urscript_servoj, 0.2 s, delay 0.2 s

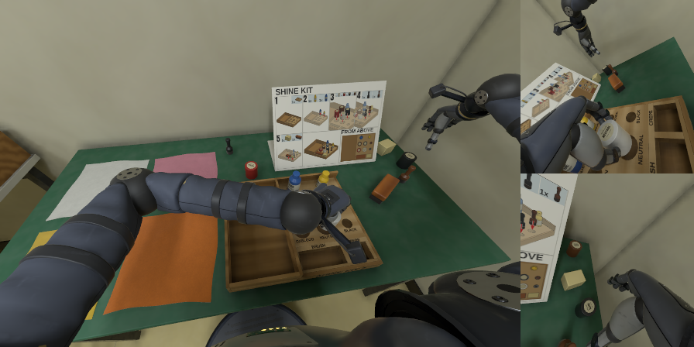R joints 36 84 -25 80 -116 68 -146, 500 -669 162, 0 0 -100, 77 -64 0, 96, tips 15 -12 123, 21 106 124, 4 106 125, -13 107 122, -28 104 102. L joints 75 -6 -93 110 33 -66 62, 325 -252 100, 10 -21 -97, -46 86 -23, 42, tips 15 -17 124, 23 -74 126, 6 -74 125, -10 -42 56, -22 -41 51. Torso joints 634. Base. Head -12 49. Camera 127 -17 543, 65 -14 -75, -21 -98 0
servoj([0.6201, 1.4682, -0.4441, 1.3883, -2.0324, 1.1844, -2.5438]) # right
rq_move(0) # right
set_thumb([0.015, -0.012, 0.123]) # right
set_index([0.021, 0.106, 0.124]) # right
set_middle([0.004, 0.106, 0.125]) # right
set_ring([-0.013, 0.107, 0.122]) # right
set_little([-0.028, 0.104, 0.102]) # right
servoj([1.3053, -0.0981, -1.6177, 1.9206, 0.5675, -1.1462, 1.0837]) # left
rq_move(143) # left
set_thumb([0.015, -0.017, 0.124]) # left
set_index([0.023, -0.074, 0.126]) # left
set_middle([0.006, -0.074, 0.125]) # left
set_ring([-0.010, -0.042, 0.056]) # left
set_little([-0.022, -0.041, 0.051]) # left
set_torso([0.634])
set_base([0.000, 0.000, 0.0000])
set_head([-0.2104, 0.8471])

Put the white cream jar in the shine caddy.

servoj([0.6178, 1.4692, -0.4448, 1.3889, -2.0315, 1.1819, -2.5424]) # right
servoj([1.2335, -0.0887, -1.6106, 1.9130, 0.5210, -1.1500, 1.0410]) # left
rq_move(182) # left
set_thumb([0.017, -0.033, 0.121]) # left
set_index([0.023, -0.066, 0.124]) # left
set_middle([0.006, -0.067, 0.124]) # left
set_ring([-0.010, -0.043, 0.056]) # left
set_little([-0.021, -0.041, 0.051]) # left
set_torso([0.635])
